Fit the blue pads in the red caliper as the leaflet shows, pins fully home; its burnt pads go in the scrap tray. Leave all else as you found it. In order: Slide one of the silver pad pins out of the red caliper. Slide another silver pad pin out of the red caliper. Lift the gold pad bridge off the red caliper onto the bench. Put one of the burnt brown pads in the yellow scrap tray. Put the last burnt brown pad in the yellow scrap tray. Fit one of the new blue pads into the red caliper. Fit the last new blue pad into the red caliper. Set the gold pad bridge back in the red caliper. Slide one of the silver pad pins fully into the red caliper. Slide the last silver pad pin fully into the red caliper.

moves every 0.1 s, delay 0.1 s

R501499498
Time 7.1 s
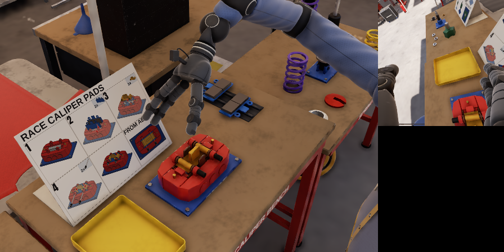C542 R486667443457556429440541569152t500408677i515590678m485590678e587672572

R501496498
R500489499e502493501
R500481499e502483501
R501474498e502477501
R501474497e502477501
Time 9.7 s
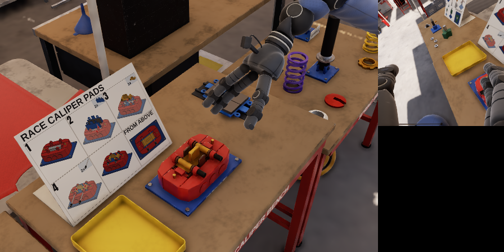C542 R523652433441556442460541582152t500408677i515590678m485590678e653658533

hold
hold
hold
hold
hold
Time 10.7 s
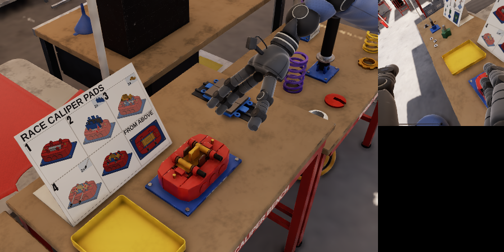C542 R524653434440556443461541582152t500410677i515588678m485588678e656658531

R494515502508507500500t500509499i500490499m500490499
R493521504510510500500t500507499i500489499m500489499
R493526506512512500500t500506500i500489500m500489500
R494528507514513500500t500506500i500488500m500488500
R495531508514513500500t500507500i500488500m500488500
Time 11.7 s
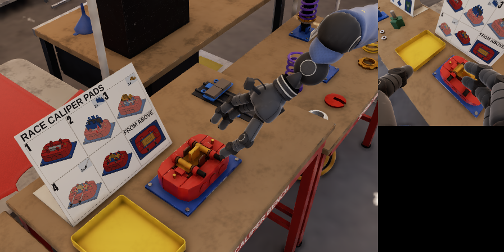C542 R519681444426567498498502600087t500439677i515549678m485549678e647639527

R508528512514514501500t500510500i500488500m500488500e482447484
R511527512514514501500t500510500i500488500m500488500e474442477
R513527512515514502500t500512500i500488500m500488500e464438468
R515525511514514502500t500512500i500489500m500489500e456436458
R515522511513513501500t500512500i500495500m500495500e448444452
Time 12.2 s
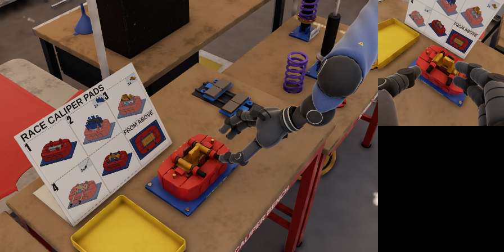C542 R523696452426560531522478595053t500455677i515531678m485531678e633610513

R514518509512512501500t500512500i500497500m500497500e445453449
R512515507510510501500t500512500e448458446
R509510505507507500500t500505499i500493499m500493499e461465451
R506505503505505500500t500503500i500499500m500499500e473473462
R504502501t500506498i500496499m500496499
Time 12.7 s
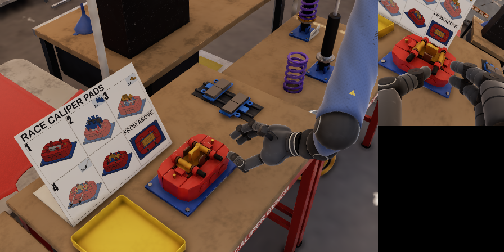C542 R529704457430551551537465586031t500471676i515524678m485524678e612589489

R502500500501502499500t500502500i500502500m500502500
hold
hold
hold
hold
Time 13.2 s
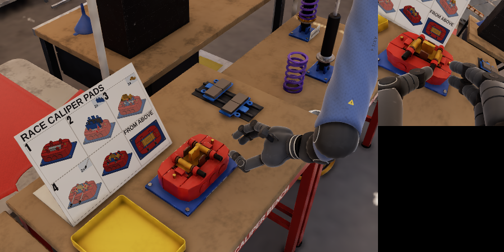C542 R530705458432550553539464585030t500473676i515525678m485525678e611588487

R500498497
R500498496
R500498496
hold
hold
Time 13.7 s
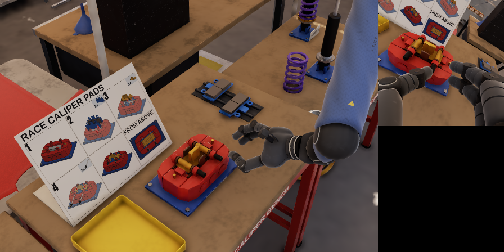C542 R530705457432550553539464585030t500473676i515525678m485525678e610588486

R499500499e500500500
R494505501e497497494
R488511503e492493486
R479520505500501500500e485494481
R474526507e482507489
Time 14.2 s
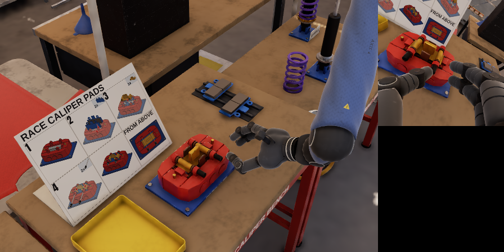C542 R527707458432550553539463584030t500473676i515525678m485525678e608585482

R478527507
R486522506
R494515502
R499508499500500500500
R500502498
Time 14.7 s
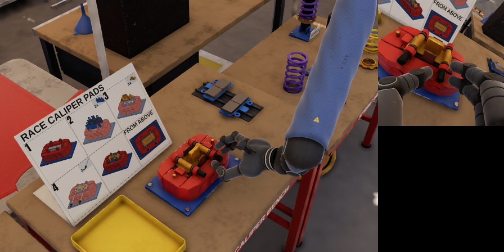C542 R517719461433550554540464584030t500473676i515525678m485525678e600591479

R500500498
hold
hold
R499499499t500503500i500497500m500497500
R499499500t500504500i500496500m500496500
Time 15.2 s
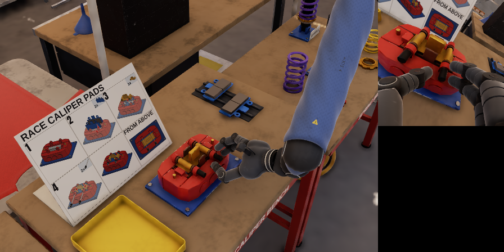C542 R517720461432550554540464584030t500473676i515525678m485525678e599592479

R499499500t500504500i500496500m500496500
Rt500504500i500496500m500496500
R500499498t500504500i500496500m500496500
R500500498t500504500i500496500m500496500
Rt500504500i500496500m500496500
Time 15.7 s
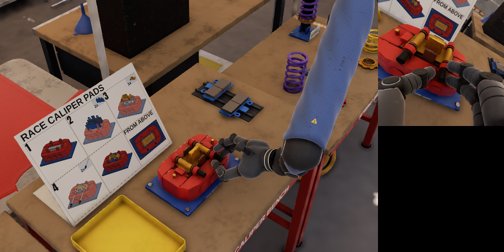C542 R517721462433550554540463584017t500480676i515519678m485519678e599592480

Rt500504500i500496500m500501500
Rt500504500i500496500m500501500
Rt500504500i500496500
Rt500504500i500501500
Rt500504500i500501500
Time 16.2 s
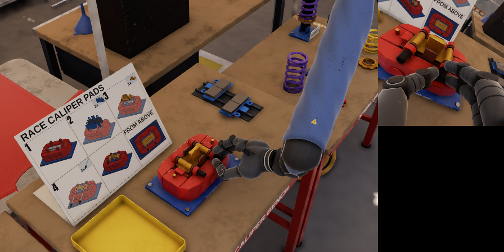C542 R517721462433550554540463584010t500485676i515515678m485519678e599593480

R500500499t500499500i500499500
R501500498t500506497i500493498m500493498
R502499497t500513493i500487495m500487495
R505499494t500521489i500481492m500482493
R513500488t500522488i500480491m500480492e493496490
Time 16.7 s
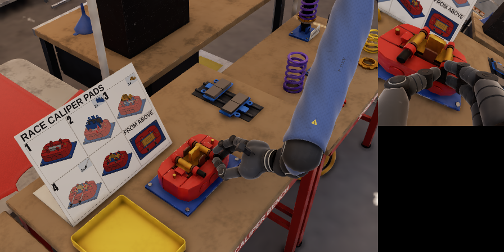C542 R517721461432550554540463584004t500489675i515512677m485518678e599592479

R520499482t500522488m500479491e486484471
R525498478t500519491i500493497m500480492e479472449
R525498477t500521489i500492496m500477490e476469437
R522500480e479480448
R517503485i500491496
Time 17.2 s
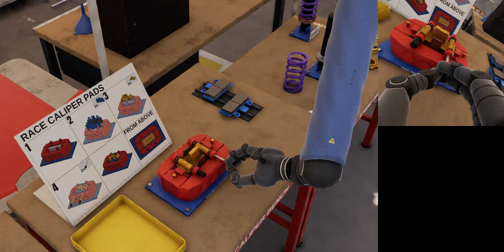C542 R527721453432550554540464584000t500491674i515502673m485519678e591582459

R511505491
R505504496t500519490i500493497m500478491
R502502497t500513494i500497499m500482494
Rt500508497i500501501m500486496
Rt500507498i500502501m500487496
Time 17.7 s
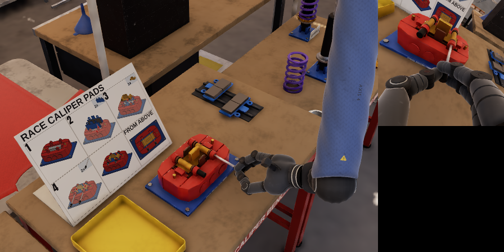C542 R533723449432550554540464584000t500491675i515502674m485519678e585581449

Rt500507497
Rt500506497m500490496
R500498499t500502499i500499500m500497499
Rt500499500i500500499m500501500
R500498498t500498500i500502500m500502500
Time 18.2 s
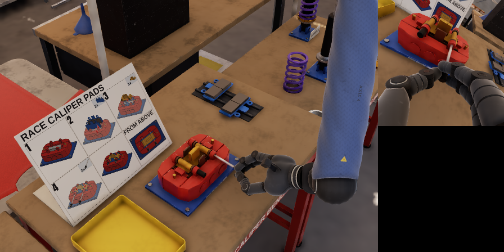C542 R533723449432550554540464584000t500490675i515504675m485519679e586581449

R500498498t500497500i500504500m500503500
Rt500496500i500505501m500504500
Rt500487500i500516502m500509499
Rt500488501i500517503m500505500
R500497498t500491501i500514503m500501500
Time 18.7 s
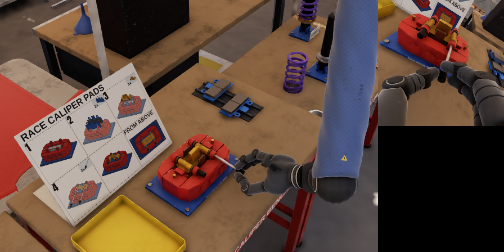C542 R533723449432550554540464584013t500483676i515510675m485525678e586581449

R499493498m500498500
R497488498i500504501
R489480497t500499500
R478475496t500499500
R464477495e516491512
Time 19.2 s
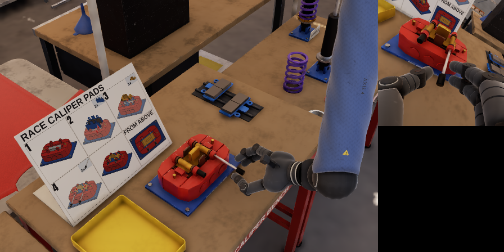C542 R529717449432550554540463584029t500474677i515525678m485526678e592575452

R455487493e505501509
R453499493e493513505
R458510494e486520504
R471517496
R484517497
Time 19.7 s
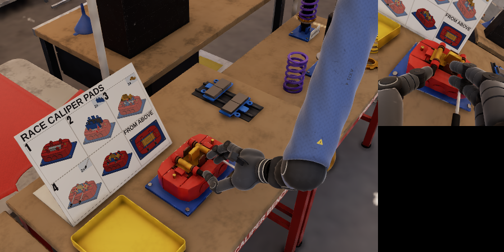C542 R508715446433551554540463584030t500473677i515525678m485526678e588580452

R494513498
R498507499
hold
hold
hold
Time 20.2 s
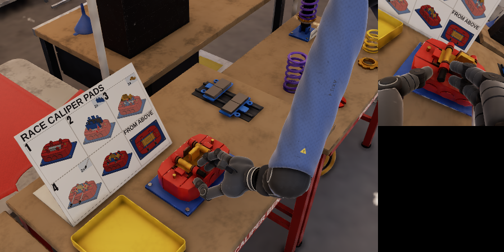C542 R505720446433550554540463584030t500473677i515525678m485526678e585584453

hold
hold
R501500499
hold
R500499499
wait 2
R499499499t500504500i500496500m500495500
Rt500505500i500495500
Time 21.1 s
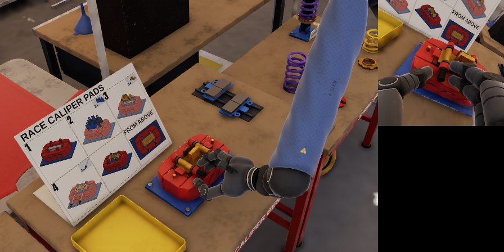C542 R505720446433550554540464584030t500473677i515525678m485526678e586584453

R499500499t500505500i500495500m500494500
Rt500505500i500495500m500494500
Rt500505500i500495500m500494500
Rt500505500i500495500m500494500
Rt500505500i500495500m500499500
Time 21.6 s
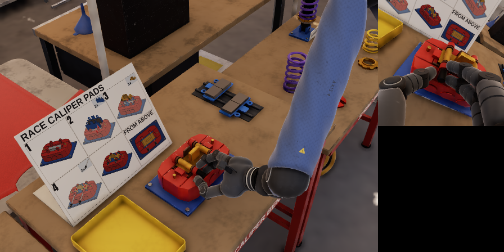C542 R505721446433550554540464584014t500482677i515517678m485518679e585585453

R500500498t500505500i500495500m500500499
Rt500505500i500494500
Rt500501500i500499500m500497499
Rt500509495i500491496m500489496
Rt500519490i500484492m500481493
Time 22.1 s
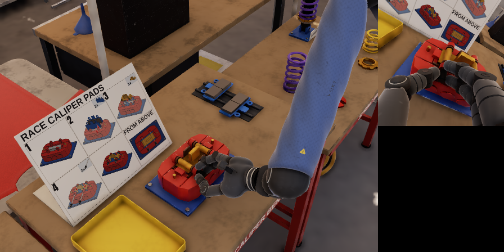C542 R505721446432550554540463584008t500486677i515514679m485519679e585585453

Rt500525486i500478489m500477490
Rm500477490
R503500497t500522488i500488495m500476490
R506499495t500517492i500496499m500479492
R513499489t500511495i500500501m500483494
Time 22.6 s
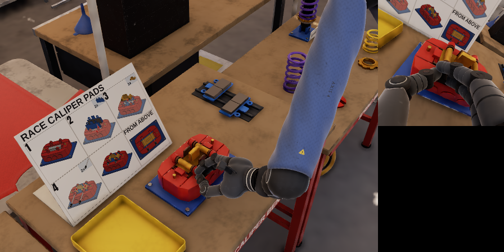C542 R505721446433550554540464584000t500490675i515500673m485517678e585585453

R520499483t500514493i500498499m500481493
R525499478t500517491i500495497m500479491
R525499477t500515493i500497498m500481492e489496473
R521501480t500517492i500496498m500479492
R516502484t500519490i500494497m500477490
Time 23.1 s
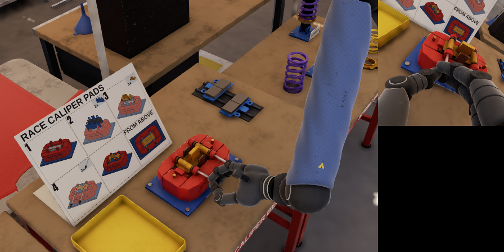C542 R515721438432551553540464584000t500490675i515501673m485518678e582583444

R510504490t500522489i500492496m500475489
R506504495t500517492i500495498m500478491
Rt500511495i500499500m500482493
Rt500507497i500503501m500486495
hold
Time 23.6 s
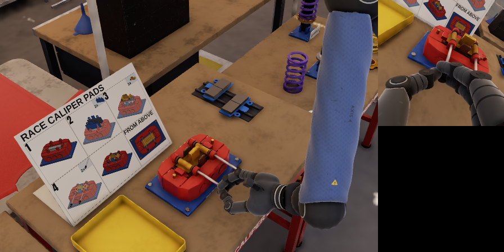C542 R520723434432550554540464584000t500490675i515501674m485518678e578584436

hold
Rt500504498i500500501m500493497
R500498499t500501500i500499500m500499500
Rt500499500i500501500m500501500
Rt500498500i500502500m500502500
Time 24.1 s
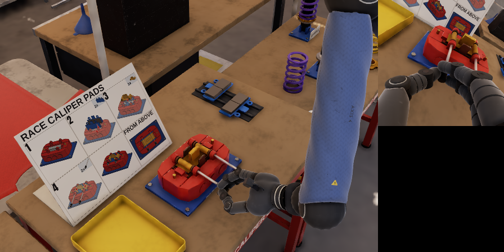C542 R520723434432550554540464584000t500488676i515503674m485519679e578583436

Rt500496500i500504500m500503500
R500498498t500491499i500512501m500507499
Rt500483500i500522503m500515499
R500497499t500480500i500526503m500516499
R499493501t500485501i500520502m500510500
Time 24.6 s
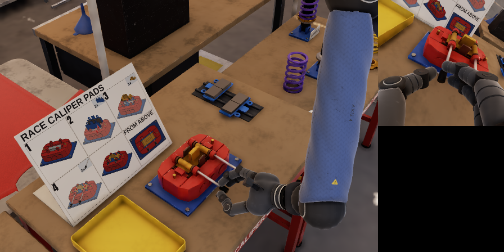C542 R520723433432550554540464584028t500474676i515519676m485530678e579583437

R497488505m500503500
R490483515498501500500
R482480528495502501500i500502500e535487547
R473479541493503501500e544486554
R469480547493503501500e546493560
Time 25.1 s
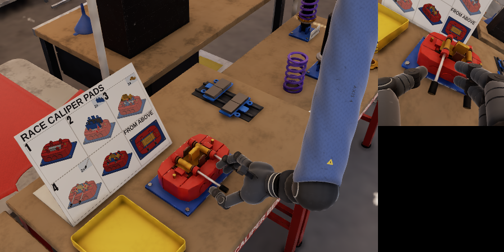C542 R514715442434552553542467584050t500463677i515535678m485536678e591577452

R469484546493503501500e542503559
R472490542493503501500e534509551
R479499530
R486506516497500500500
R493509505e501517518
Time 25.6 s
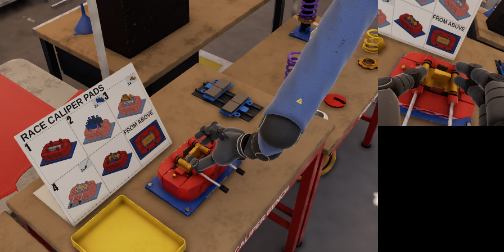C542 R500711462436557552547476585050t500463677i515535678m485536678e603579471

R497507501e500517517
R500504499e500513512
R500501499e500508506
hold
hold
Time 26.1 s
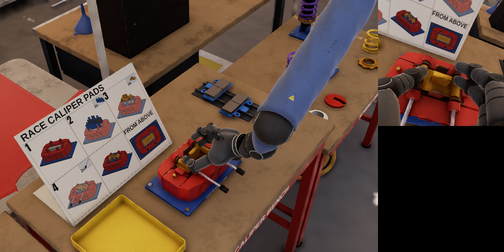C542 R499714464436558551547477585050t500463677i515535678m485536678e603584476

R500499499t500503500i500498500m500497500
R501500500t500512500i500489500m500488500
Rt500512500m500488500
Rt500512500i500489500m500488500
Rt500504499i500499500m500496499
